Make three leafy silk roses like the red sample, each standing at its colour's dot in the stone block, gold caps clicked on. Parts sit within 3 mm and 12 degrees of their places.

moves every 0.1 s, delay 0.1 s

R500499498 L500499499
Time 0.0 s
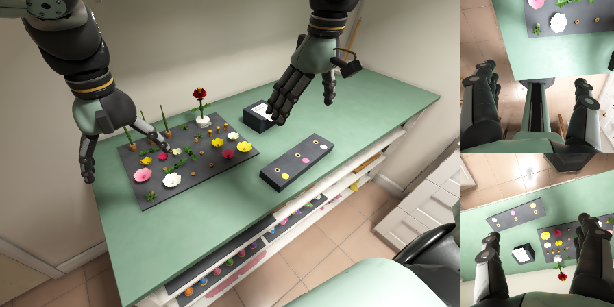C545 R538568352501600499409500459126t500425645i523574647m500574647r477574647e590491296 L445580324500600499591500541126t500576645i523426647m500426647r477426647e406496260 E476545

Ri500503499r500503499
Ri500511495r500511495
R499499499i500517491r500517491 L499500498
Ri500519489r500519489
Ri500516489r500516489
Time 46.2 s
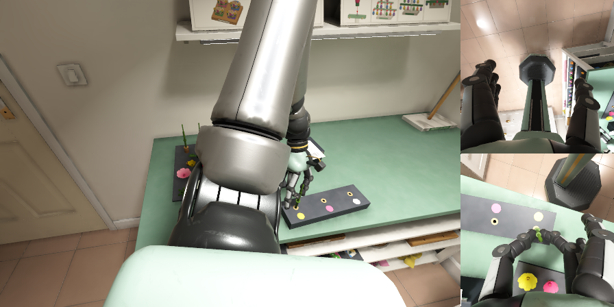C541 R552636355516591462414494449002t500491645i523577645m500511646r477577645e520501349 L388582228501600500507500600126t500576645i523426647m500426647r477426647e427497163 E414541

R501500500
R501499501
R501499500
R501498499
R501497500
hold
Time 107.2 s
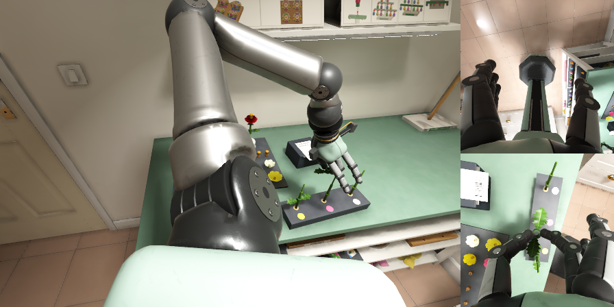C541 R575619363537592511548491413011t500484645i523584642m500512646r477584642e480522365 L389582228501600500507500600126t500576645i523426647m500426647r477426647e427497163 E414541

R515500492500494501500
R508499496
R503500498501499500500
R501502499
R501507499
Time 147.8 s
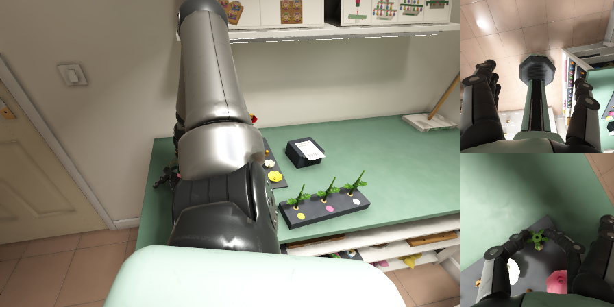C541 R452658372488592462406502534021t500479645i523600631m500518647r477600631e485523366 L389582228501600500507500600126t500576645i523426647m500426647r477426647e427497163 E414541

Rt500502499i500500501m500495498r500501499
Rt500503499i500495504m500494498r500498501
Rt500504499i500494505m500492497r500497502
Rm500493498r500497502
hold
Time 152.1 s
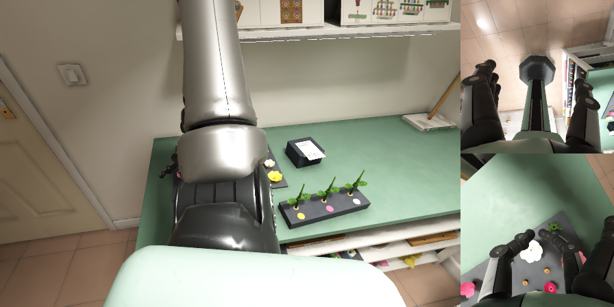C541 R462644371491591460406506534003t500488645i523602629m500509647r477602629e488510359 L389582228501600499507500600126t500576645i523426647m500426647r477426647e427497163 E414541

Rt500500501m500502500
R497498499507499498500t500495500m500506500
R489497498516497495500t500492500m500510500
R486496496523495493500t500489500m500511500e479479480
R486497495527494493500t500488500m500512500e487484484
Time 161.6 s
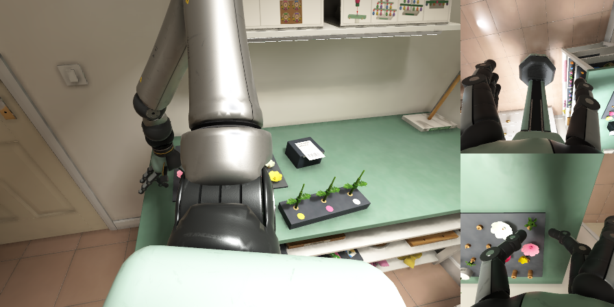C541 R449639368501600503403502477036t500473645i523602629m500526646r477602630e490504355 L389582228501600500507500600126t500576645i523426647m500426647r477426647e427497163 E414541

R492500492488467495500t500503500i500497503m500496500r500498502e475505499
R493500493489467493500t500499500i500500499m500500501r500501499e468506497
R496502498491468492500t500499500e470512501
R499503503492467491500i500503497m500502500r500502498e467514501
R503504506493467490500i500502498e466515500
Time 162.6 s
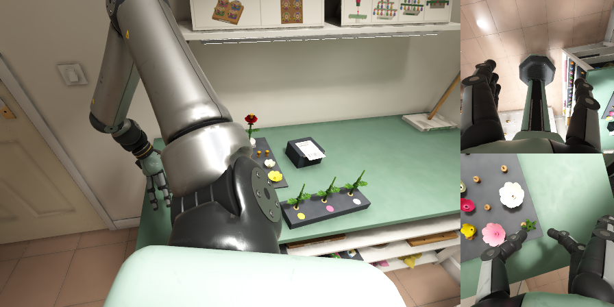C541 R449643370546589497497498400034t500474645i523598633m500525646r477602629e461515354 L389582228501600500507500600126t500576645i523426647m500426647r477426647e427497163 E414541

R507512507501479492500i500504496e483522502
R505515504501490496500e492521506
R503510502e497513505
R502504500500499500500
hold
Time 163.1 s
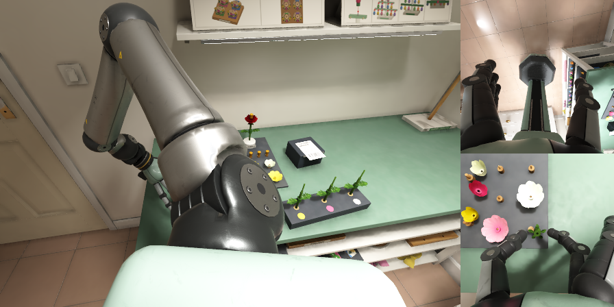C541 R451649373554584510523497403034t500474645i523602629m500525646r477602629e454525355 L389582228501600500507500600126t500576645i523426647m500426647r477426647e427497163 E414541

hold
hold
hold
hold
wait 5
R500503500502502499500t500501500m500499500
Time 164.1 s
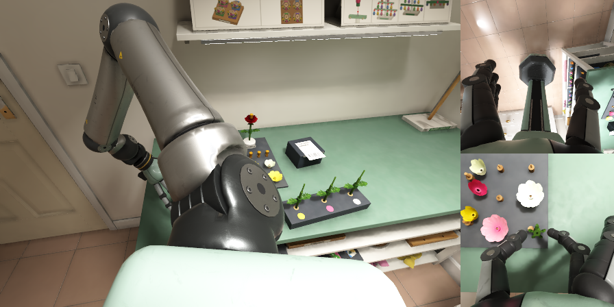C541 R451649373554584510523497403034t500474645i523602629m500525646r477602629e454525355 L389582228501600500507500600126t500576645i523426647m500426647r477426647e427497163 E414541

R498508501502503498500t500503499i500497503m500495499r500499501
R498511500t500501500i500501500m500499500r500501500
R499511499501501500500t500503499i500497502m500496499r500499501
R501507500t500500501i500501499m500501501r500501500
R502504500i500502498
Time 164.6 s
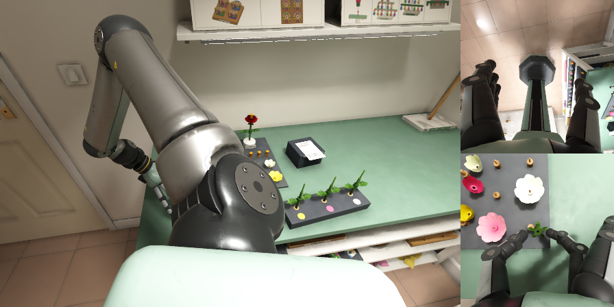C541 R450653373556582510520499402029t500475644i523602630m500522646r477603629e450529355 L389582228501600500507500600126t500576645i523426647m500426647r477426647e427497163 E414541

Ri500503498
Ri500504496m500501500
Ri500502498
hold
hold
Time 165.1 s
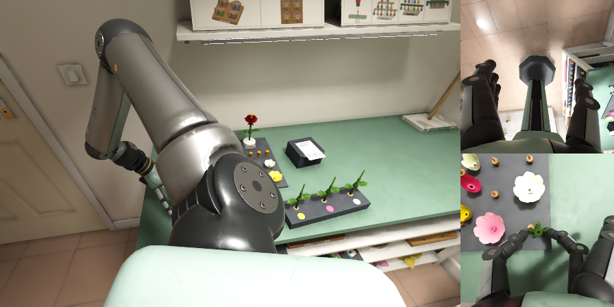C541 R450655374555583510520499402031t500475645i523602629m500523647r477603629e450530355 L389582228501600500507500600126t500576645i523426647m500426647r477426647e427497163 E414541

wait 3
R500502498
R500506497499500499500
R500506498
R501505499
R501503499
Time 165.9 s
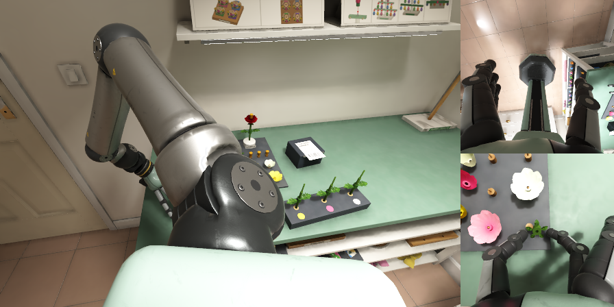C541 R450657373556582510520498402031t500475645i523603629m500524647r477603629e448532355 L389582228501600500507500600126t500576645i523426647m500426647r477426647e427497163 E414541

hold
hold
hold
Rt500504500m500496500
Rt500506500m500495500
Rm500495500
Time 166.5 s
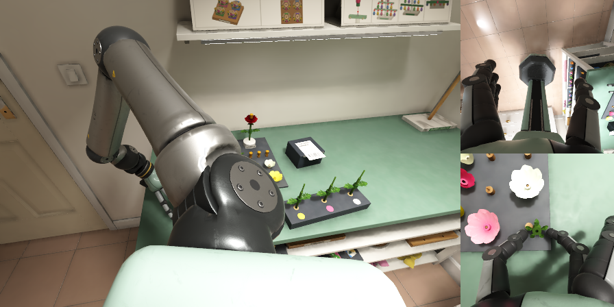C541 R450658373556582510520498402030t500476645i523603629m500523647r477603629e448533355 L389582228501600500507500600126t500576645i523426647m500426647r477426647e427497163 E414541

Rt500506500m500495500
Rt500506500m500495500
Rt500503500m500495500
R501500500t500503499i500499501m500495498r500498502
Rt500503498i500495505m500494497r500494505
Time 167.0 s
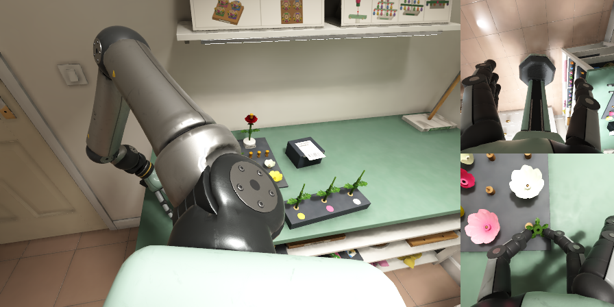C541 R450658373556582510520498402018t500482646i523603629m500518647r477603629e448533355 L389582228501600500507500600126t500576645i523426647m500426647r477426647e427497163 E414541

R502500499t500505498i500494505m500492497
Ri500494505m500493498r500495504
Ri500496503r500494504
Ri500496503r500494504
hold
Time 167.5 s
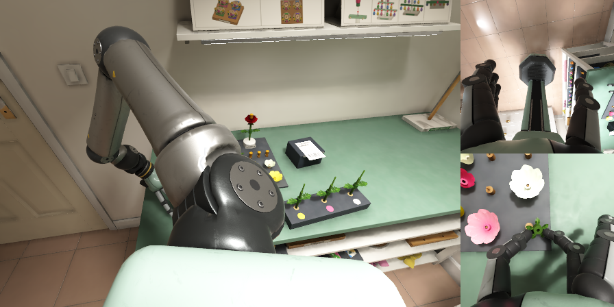C541 R450658373556582510520498402017t500482645i523596635m500517647r477596635e448533355 L389582228501600500507500600126t500576645i523426647m500426647r477426647e427497163 E414541

Ri500497502
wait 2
R501499499i500498501r500499501
R501498499
R502496499
R502495499
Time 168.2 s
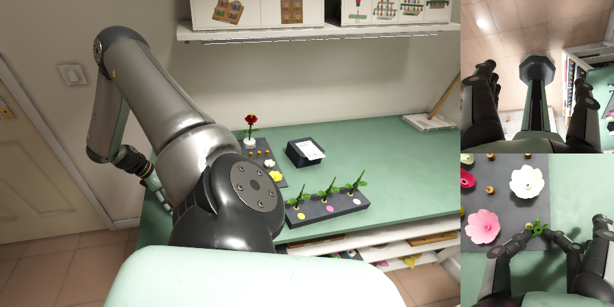C541 R450658373556582510520498402016t500482645i523590638m500516646r477591638e448533355 L389582228501600500507500600126t500576645i523426647m500426647r477426647e427497163 E414541

R501495499
R501495499
R501494499
R501494499
R500495499
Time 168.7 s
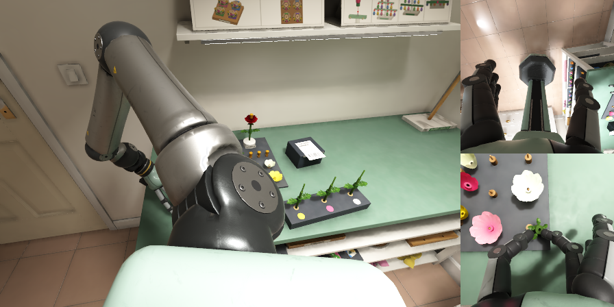C541 R451655373556582510520498402011t500485644i523590638m500514646r477591638e449531355 L389582228501600500507500600126t500576645i523426647m500426647r477426647e427497163 E414541

hold
hold
R501499500
hold
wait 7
R501499496499500501500
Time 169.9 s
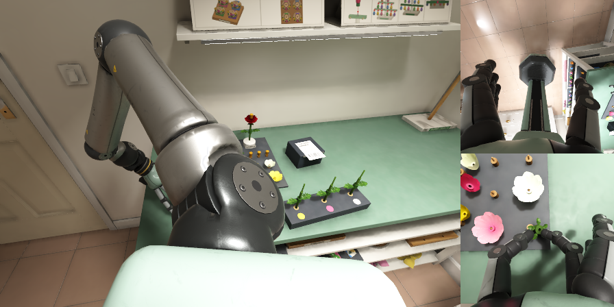C541 R450655373556582510520498402011t500485644i523590638m500514646r477591638e449531355 L389582228501600500507500600126t500576645i523426647m500426647r477426647e427497163 E414541

R501499493497500501500
R502498490495500501500
R502498486492500502500
R503499482491500503500
R503499480490500503500
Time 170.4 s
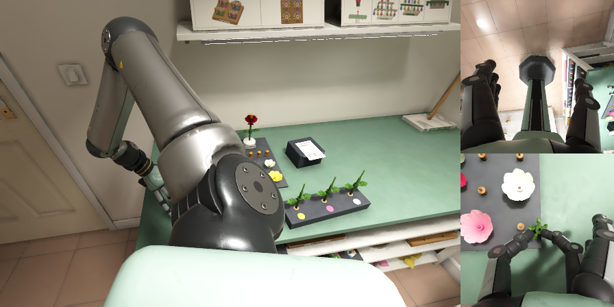C541 R451655368554584502520489403011t500485644i523590638m500513646r477591638e452530356 L389582228501600500507500600126t500576645i523426647m500426647r477426647e427497163 E414541

R503500481490500502500
R502501482491500502500
R501502485494500502500
R501503488496500501500
R502504492
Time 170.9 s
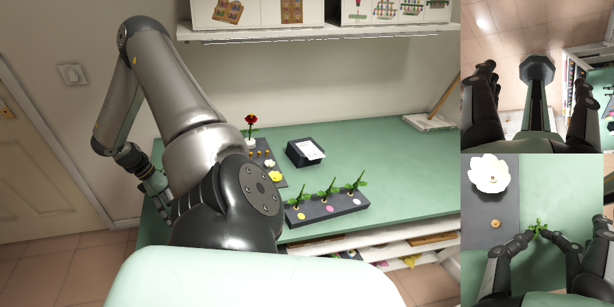C541 R451656359551586489521476405011t500485644i523590638m500513646r477591638e458530360 L389582228501600500507500600126t500576645i523426647m500426647r477426647e427497163 E414541

R502505495
hold
hold
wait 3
R501500500
R500501500
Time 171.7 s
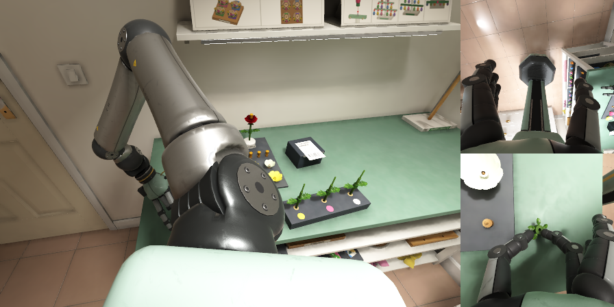C541 R451657358551585488521475405011t500485644i523590638m500513646r477591638e457531360 L389582228501600500507500600126t500576645i523426647m500426647r477426647e427497163 E414541

R500502499
R501502499
R501501499
R501500499
hold
